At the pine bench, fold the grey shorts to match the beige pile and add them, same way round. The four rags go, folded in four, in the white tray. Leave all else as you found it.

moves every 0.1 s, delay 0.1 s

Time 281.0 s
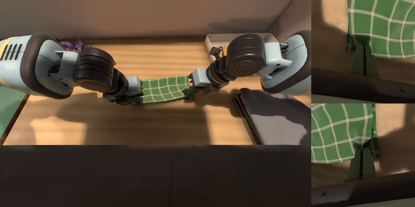C562 R528606311468593515594530517003e618553274 L478605305528593523595470506002e386550287 E500562

hold
hold
R501500500
R502500500501501495514 L498501499499500505515
R504500501502503487500 L496500499498498513500
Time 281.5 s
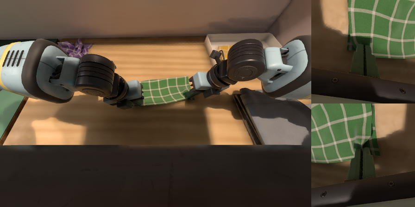C562 R529606310468594515594529517003e618552275 L478605305527594523595471506002e387549288 E500562

R505499502502504483528 L495499500498497517528
R505497501501503484500 L494497500499497516500
R505497501501502489500 L495497499499498511500
R503498500501501495500 L498497499499499505500
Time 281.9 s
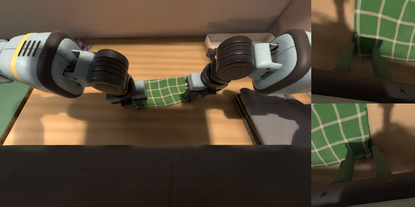C562 R530605311488598518599510514034e612550281 L476604304507597521599490510033e395546293 E500562

R501494499 L499491500
R501484499 L499478501e501484500
R501476499e500484501 L498469501e499478498
R501473500 L495466501500501501500
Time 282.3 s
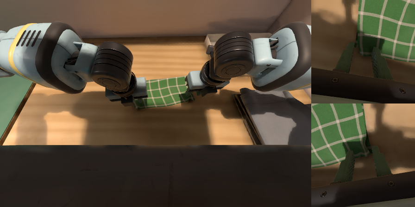C562 R531602311492598519599505513034e611547282 L475599304503598520599495511033e397541293 E500562

R497474501501500499505 L488469504500502502500
R491478502502500499500 L481475508500502502500
R483482504503500499504 L475480511499502502500
R478486504503501499500 L471483512499502501500
